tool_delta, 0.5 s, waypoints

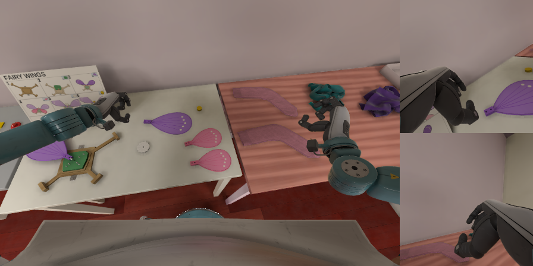R 344 379 301, -20 57 79, 64 -54 55, 17, tips 17 25 106, 17 70 108, 6 44 74. L -267 458 362, 30 91 28, 5 28 -96, 16, tips 17 -25 107, 17 -69 108, 6 -43 74. Base. Head 0 60. Camera 575, 0 87 50, 100 0 0

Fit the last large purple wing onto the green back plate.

R500500500500500500501t500499500i500500500m500500500 L512497587466505499501t500500500i500500500m500500500 B500500500 E500500
